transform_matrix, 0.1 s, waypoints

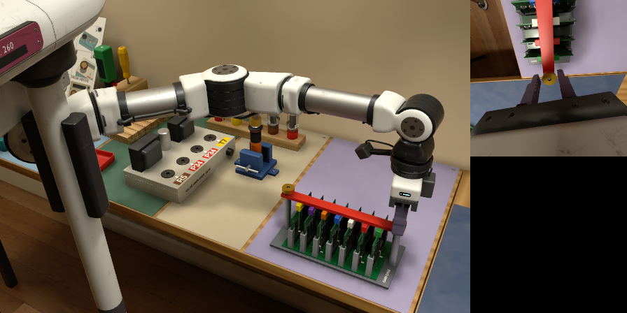R 359 -657 125, 0 0 -100, 100 -9 0, 35. Base. Camera -398 -576 751, 80 25 -55, 27 -96 -4
matrix: 0.090 0.996 0.002 0.359 0.996 -0.090 0.000 -0.657 0.000 0.002 -1.000 0.125; gripper: 0.035
base: 0.000 0.000 0.000

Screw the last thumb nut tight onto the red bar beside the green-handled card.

matrix: 0.085 0.996 0.003 0.360 0.996 -0.085 0.000 -0.657 0.000 0.003 -1.000 0.125; gripper: 0.030
base: -0.001 0.000 0.000
